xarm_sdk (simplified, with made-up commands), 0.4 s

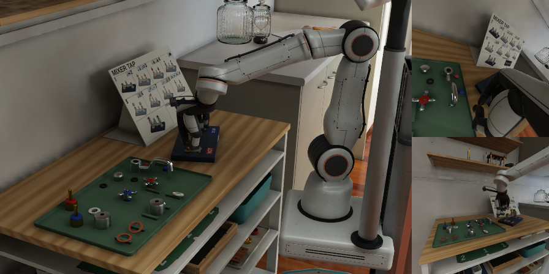R 497 4 106, 0 1 -100, 56 -83 -1, 0, tips 24 52 155, 26 77 157, 9 63 92, -14 60 82, -31 59 74. Base. Camera 106 1601 857, 19 -90 -40, -98 -21 1
arm.set_servo_cartesian([496.9, 4.3, 106.4, -179.4, -0.3, 33.9])
arm.set_gripper_position(0)
arm.move_thumb(24.3, 52.5, 154.5)
arm.move_index(26.1, 77.0, 157.2)
arm.move_middle(9.1, 62.9, 91.7)
arm.move_ring(-14.5, 59.6, 81.8)
arm.move_little(-30.9, 58.8, 74.1)
base.move(0.0, 0.0, 0.0)

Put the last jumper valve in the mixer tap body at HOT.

arm.set_servo_cartesian([506.6, -84.0, 143.6, -180.1, 0.1, 34.6])
arm.set_gripper_position(2)
arm.move_thumb(25.0, 56.7, 153.0)
arm.move_index(27.3, 72.7, 155.2)
arm.move_middle(9.0, 62.7, 92.5)
arm.move_ring(-14.7, 60.0, 81.6)
arm.move_little(-30.4, 58.7, 74.0)
base.move(0.0, 0.1, 0.0)
